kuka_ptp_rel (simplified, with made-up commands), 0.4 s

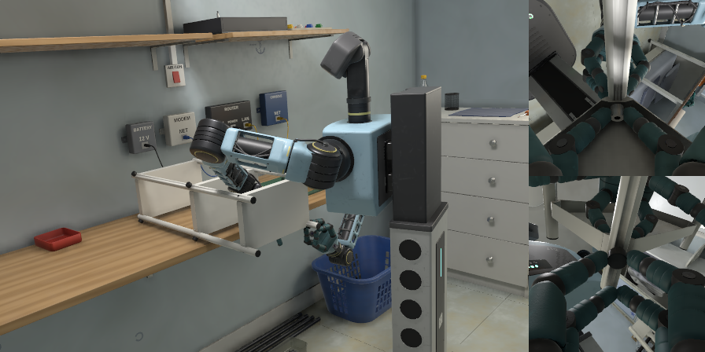R joints 31 43 -107 87 28 91 163, 238 -59 799, 10 72 69, 38 61 -69, 14, tips 18 -14 132, 19 16 132, -19 6 128, -19 -7 128. L joints 110 22 -131 109 -12 44 -86, 285 -39 834, -54 -55 -63, -17 -67 73, 112, tips 19 92 115, 19 -92 115, -19 -12 132, -19 13 133. Torso joints 593. Base. Camera -421 1307 1346, 50 -83 -23, -86 -50 -8

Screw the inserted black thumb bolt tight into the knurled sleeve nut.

R: PTP_REL {A1 -0.05, A2 -0.01, A3 0.08, A4 -0.04, A5 -0.02, A6 -0.01, A7 0.06}
R: GRIP(27.6)
R: SET_thumb({thumb_x 0.0, thumb_y -7.9, thumb_z 0.4})
R: SET_index({index_x 0.0, index_y 6.3, index_z 0.3})
R: SET_middle({middle_x 0.0, middle_y 11.9, middle_z 3.3})
R: SET_ring({ring_x 0.0, ring_y -11.9, ring_z 3.3})
L: PTP_REL {A1 -0.04, A2 0.00, A3 0.00, A4 -0.06, A5 0.00, A6 0.04, A7 -0.02}
